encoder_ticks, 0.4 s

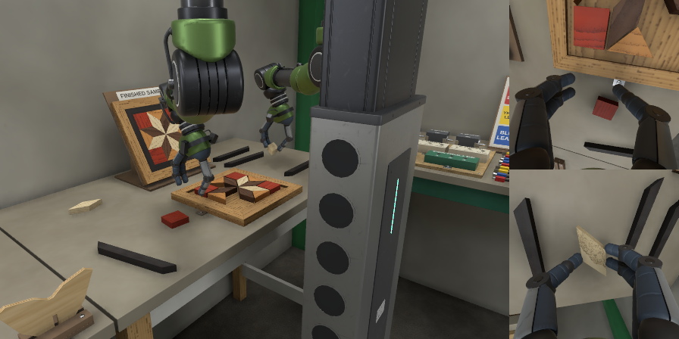R joints 26 -8 96 -17 -109 -38, 354 -370 78, 22 2 -98, 96 18 22, 31, tips 0 -25 145, 12 23 147, -12 24 147. L joints -33 -9 95 16 -109 35, 324 46 69, 20 -1 -98, -98 -1 -20, 54, tips 0 36 145, 12 -35 147, -12 -35 147. Torso joints 838. Base. Camera -352 642 426, 58 -74 -34, -79 -61 -1
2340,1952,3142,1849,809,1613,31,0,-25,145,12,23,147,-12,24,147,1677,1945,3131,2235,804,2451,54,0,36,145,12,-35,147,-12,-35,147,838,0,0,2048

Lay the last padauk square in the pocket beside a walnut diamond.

2148,1870,3214,2137,787,2268,16,0,-19,144,12,19,145,-12,19,145,1690,1903,3169,2025,774,1995,55,0,36,145,12,-36,147,-12,-36,147,838,0,0,2048
